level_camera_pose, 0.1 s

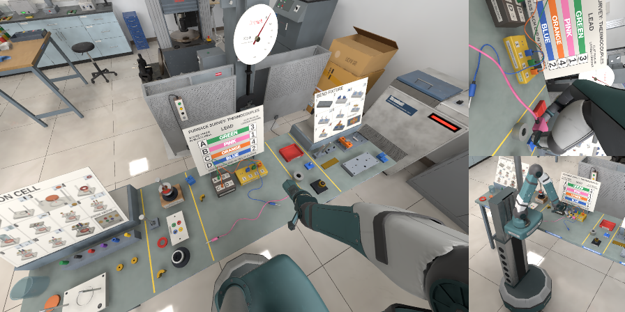R 264 649 268, 50 82 27, -48 0 88, 10, tips 15 28 124, 16 62 125, 7 45 63. Base. Head 65 55. Camera 848, 0 82 57, 100 0 0
R566662317550582527452500588010t500500500i500500500m500500500 B500500500 E500500

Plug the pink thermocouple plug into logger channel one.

R565657318550582527452500588000t501512497i501489497
